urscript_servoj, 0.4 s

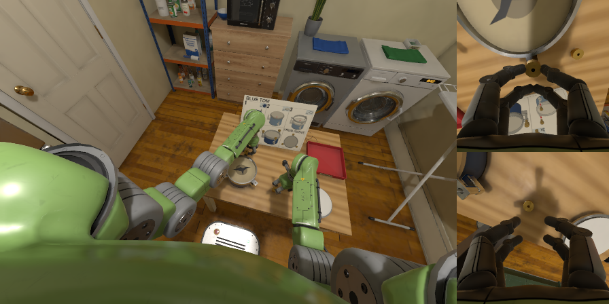R joints -2 -47 85 52 144 111 -152, 399 -187 871, 0 0 -100, 47 -88 0, 37, tips 19 -27 146, 18 27 147, -18 26 147, -18 -27 147. L joints -19 18 40 32 35 -109 -53, 576 29 871, 1 0 -100, 29 96 1, 20, tips 18 18 146, 18 -18 146, -18 -4 142, -18 8 142. Torso joints 791. Base. Camera 99 17 1621, 49 13 -86, 26 -97 0
servoj([-0.0345, -0.8118, 1.4878, 0.9163, 2.5118, 1.9403, -2.6565]) # right
rq_move(179) # right
set_thumb([0.019, -0.027, 0.146]) # right
set_index([0.018, 0.027, 0.147]) # right
set_middle([-0.018, 0.026, 0.147]) # right
set_ring([-0.018, -0.027, 0.147]) # right
servoj([-0.3310, 0.3133, 0.7065, 0.5519, 0.6027, -1.8993, -0.9206]) # left
rq_move(214) # left
set_thumb([0.018, 0.018, 0.146]) # left
set_index([0.018, -0.018, 0.146]) # left
set_middle([-0.018, -0.004, 0.142]) # left
set_ring([-0.018, 0.008, 0.142]) # left
set_torso([0.791])
set_base([0.000, 0.000, 0.0000])

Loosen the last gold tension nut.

servoj([-0.0341, -0.8129, 1.4882, 0.9171, 2.5120, 1.9402, -2.6568]) # right
rq_move(180) # right
set_middle([-0.018, 0.027, 0.147]) # right
servoj([-0.3083, 0.2567, 0.8311, 0.4573, 0.5810, -1.8655, -0.0628]) # left
rq_move(244) # left
set_thumb([0.019, 0.003, 0.140]) # left
set_index([0.018, 0.000, 0.139]) # left
set_middle([-0.018, 0.002, 0.139]) # left
set_ring([-0.018, 0.001, 0.139]) # left
set_base([0.000, 0.000, 0.0001])
